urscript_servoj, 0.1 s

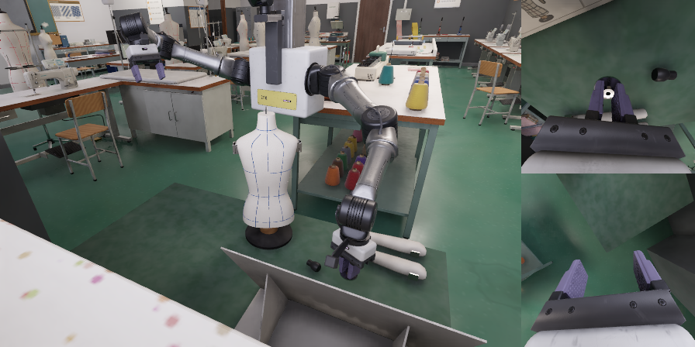R joints 119 48 -97 91 120 -86 -32, 541 -230 483, 8 34 -94, 98 -21 1, 74. L joints 75 51 -98 46 -83 69 -24, 591 570 74, 0 0 -100, -31 -95 -1, 16. Torso joints 269. Base. Camera 1167 736 647, -70 -54 -46, -60 80 -3
servoj([2.0710, 0.8293, -1.6903, 1.5920, 2.1021, -1.5027, -0.5631]) # right
rq_move(55) # right
servoj([1.3116, 0.8930, -1.7080, 0.7997, -1.4526, 1.2100, -0.4126]) # left
rq_move(212) # left
set_torso([0.269])
set_base([0.000, 0.000, 0.0000])

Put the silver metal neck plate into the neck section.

servoj([1.4325, 0.9887, -1.7139, 1.0115, -1.5157, 1.2847, -0.2864]) # left
rq_move(255) # left
